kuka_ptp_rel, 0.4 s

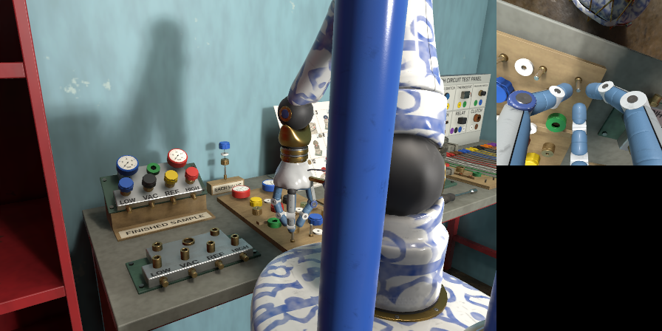R joints 39 22 43 136 -30 31 -62, 370 3 49, 0 0 -100, 0 100 0, 19, tips 0 -17 147, 15 9 147, -15 9 147. Torso joints 514. Base. Camera -306 328 407, 91 -30 -29, -31 -95 -1

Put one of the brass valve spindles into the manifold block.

PTP_REL {A1 -3.07, A2 2.62, A3 -3.80, A4 0.61, A5 -4.06, A6 -2.95, A7 3.18}
GRIP(18.9)
